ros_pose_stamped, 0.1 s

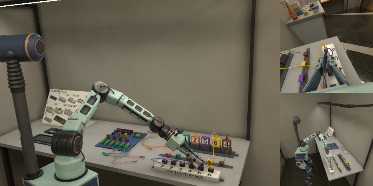R 537 -371 930, 18 -77 -61, -98 -22 -1, 6. Base. Camera -613 -987 1644, 74 63 -26, 64 -77 -6
pose: {position: {x: 0.5370, y: -0.3709, z: 0.9296}, orientation: {x: 0.699, y: -0.561, z: 0.350, w: 0.274}}
gripper: {position: 0.0060}
base: {forward: 0.0000, left: 0.0000, turn_left: 0.000}

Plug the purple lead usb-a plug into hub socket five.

pose: {position: {x: 0.5364, y: -0.3683, z: 0.9251}, orientation: {x: 0.685, y: -0.550, z: 0.375, w: 0.294}}
gripper: {position: 0.0000}
base: {forward: 0.0000, left: -0.0001, turn_left: 0.000}
